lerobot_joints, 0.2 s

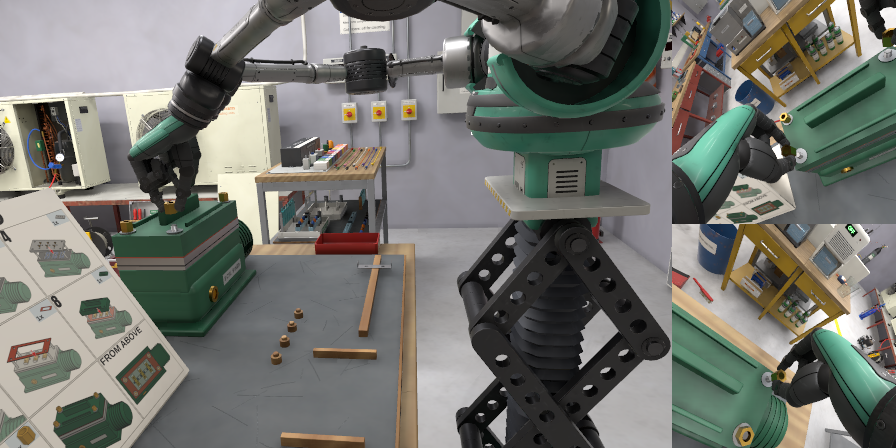R joints 89 12 -85 59 59 -67 49, 658 -18 224, -1 -1 -100, 100 5 -1, 5, tips 15 32 124, 16 59 126, 7 45 63, -10 43 56, -22 42 51. L joints 112 45 -117 96 70 -55 63, 580 187 224, 0 0 -100, -100 -5 0, 5, tips 15 -33 124, 16 -60 125, 6 -45 63, -10 -42 56, -22 -41 51. Torso joints 360. Base. Camera 213 852 374, 16 -95 -27, -99 -15 -6
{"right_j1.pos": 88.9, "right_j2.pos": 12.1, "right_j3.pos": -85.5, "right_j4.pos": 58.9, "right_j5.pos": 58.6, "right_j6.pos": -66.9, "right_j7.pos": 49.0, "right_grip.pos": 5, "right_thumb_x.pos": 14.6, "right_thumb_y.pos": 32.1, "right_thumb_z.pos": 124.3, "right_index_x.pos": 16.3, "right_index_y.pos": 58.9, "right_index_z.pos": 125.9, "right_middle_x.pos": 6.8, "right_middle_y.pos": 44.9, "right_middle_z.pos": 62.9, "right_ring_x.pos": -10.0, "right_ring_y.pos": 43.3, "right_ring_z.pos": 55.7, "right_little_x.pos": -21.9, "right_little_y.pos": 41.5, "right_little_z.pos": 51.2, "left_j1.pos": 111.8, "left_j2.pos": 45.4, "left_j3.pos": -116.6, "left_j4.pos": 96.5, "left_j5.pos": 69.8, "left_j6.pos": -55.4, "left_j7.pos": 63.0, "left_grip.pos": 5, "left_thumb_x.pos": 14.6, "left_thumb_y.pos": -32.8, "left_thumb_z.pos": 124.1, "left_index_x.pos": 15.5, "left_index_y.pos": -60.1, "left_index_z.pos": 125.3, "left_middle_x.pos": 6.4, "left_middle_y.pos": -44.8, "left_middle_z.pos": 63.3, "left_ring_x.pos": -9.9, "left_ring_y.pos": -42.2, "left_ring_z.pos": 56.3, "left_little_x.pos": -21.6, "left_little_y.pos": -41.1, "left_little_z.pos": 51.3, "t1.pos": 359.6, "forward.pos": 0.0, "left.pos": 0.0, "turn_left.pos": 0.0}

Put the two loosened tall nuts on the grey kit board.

{"right_j1.pos": 88.5, "right_j2.pos": 15.9, "right_j3.pos": -85.5, "right_j4.pos": 65.2, "right_j5.pos": 57.9, "right_j6.pos": -67.8, "right_j7.pos": 50.8, "right_grip.pos": 0, "right_thumb_x.pos": 16.6, "right_thumb_y.pos": 45.3, "right_thumb_z.pos": 120.3, "right_index_x.pos": 18.3, "right_index_y.pos": 44.2, "right_index_z.pos": 120.8, "right_middle_x.pos": 6.7, "right_middle_y.pos": 44.4, "right_middle_z.pos": 63.1, "right_ring_x.pos": -10.3, "right_ring_y.pos": 42.8, "right_ring_z.pos": 55.8, "right_little_x.pos": -21.2, "right_little_y.pos": 40.6, "right_little_z.pos": 51.9, "left_j1.pos": 112.4, "left_j2.pos": 47.7, "left_j3.pos": -116.8, "left_j4.pos": 99.8, "left_j5.pos": 68.8, "left_j6.pos": -55.9, "left_j7.pos": 63.6, "left_grip.pos": 0, "left_thumb_x.pos": 16.8, "left_thumb_y.pos": -46.6, "left_thumb_z.pos": 119.6, "left_index_x.pos": 17.6, "left_index_y.pos": -46.4, "left_index_z.pos": 120.5, "left_middle_x.pos": 6.3, "left_middle_y.pos": -44.3, "left_middle_z.pos": 63.5, "left_ring_x.pos": -10.0, "left_ring_y.pos": -42.4, "left_ring_z.pos": 55.9, "left_little_x.pos": -21.0, "left_little_y.pos": -40.7, "left_little_z.pos": 51.4, "t1.pos": 359.6, "forward.pos": -0.1, "left.pos": 0.0, "turn_left.pos": 0.0}
